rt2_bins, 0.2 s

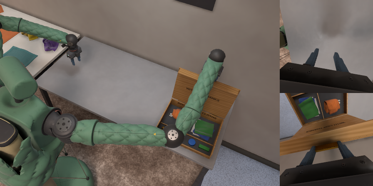R 758 -828 1194, 22 -1 -98, 6 100 0, 70. L 690 155 962, 0 0 -100, 98 -18 0, 50. Base. Camera -353 -814 2258, 58 23 -78, 42 -91 4

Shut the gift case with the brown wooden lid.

0 117 128 128 128 123 128 128 128 128 128 128 128 128 139 128 128 128
